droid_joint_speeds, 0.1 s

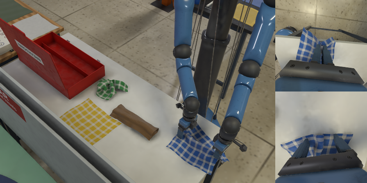R joints -23 19 63 0 -82 -38, 504 -35 14, 0 1 -100, -87 49 0, 82. L joints -7 36 48 1 -80 -111, 641 143 80, 6 -3 -100, 89 -46 7, 10. Torso joints 826. Base. Camera 1490 -24 1305, -66 -20 -72, -31 95 3

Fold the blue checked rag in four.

[-0.01, -0.02, 0.04, -0.03, 0.01, 0.01, 0.13, 0.00, 0.00, 0.00, 0.00, 0.00, 0.00, 0.94, 0.000, 0.000, 0.000, 0.00]
